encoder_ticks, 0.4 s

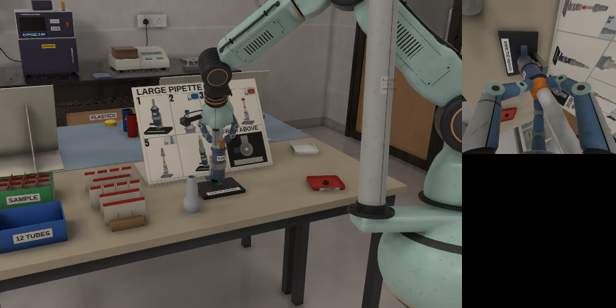R joints -69 36 90 -47 52 105, 293 503 151, 46 -4 -89, 88 -10 46, 29, tips 0 -19 143, 21 10 146, -23 12 146. Torso joints 220. Base. Camera -902 532 555, 94 -5 -35, -5 -100 1
1265,2456,3077,1511,2641,3240,29,0,-19,143,21,10,146,-23,12,146,220,0,0,2048

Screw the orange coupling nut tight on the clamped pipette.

1262,2536,2924,1590,2815,3405,14,0,-4,136,-9,0,128,7,-3,128,220,0,0,2048
